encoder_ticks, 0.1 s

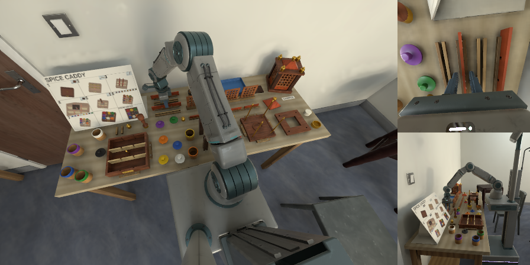R joints -3 53 18 85 -20 44 -57, 628 152 38, 0 0 -100, 100 -6 0, 26. Torso joints 558. Base. Head -17 60. Camera -12 131 733, 48 -14 -87, -29 -96 0
2012,2655,2253,3021,1815,2552,1397,26,558,0,0,2048,1859,2731

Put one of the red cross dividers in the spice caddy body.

2009,2665,2250,3018,1812,2543,1399,26,559,0,0,2048,1859,2731
